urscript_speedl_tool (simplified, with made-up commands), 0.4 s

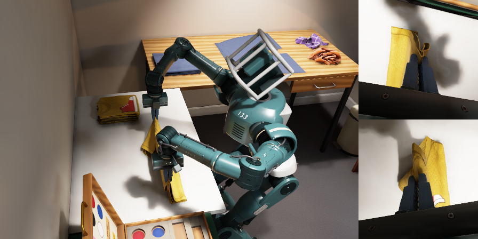R -79 960 1212, -1 100 -1, 98 1 20, 4. L -8 961 838, 3 100 -1, -98 2 -20, 4. Base. Camera 1100, 2 63 78, 100 -4 0

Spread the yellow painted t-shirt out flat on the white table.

right: speedl(in_tool([0.000, 0.062, -0.040, -0.07, -0.01, 0.00]), a=5)
right: rq_move(255)
left: speedl(in_tool([0.002, -0.062, -0.038, 0.07, -0.02, 0.00]), a=5)
left: rq_move(255)
set_base([0.000, 0.000, 0.000])
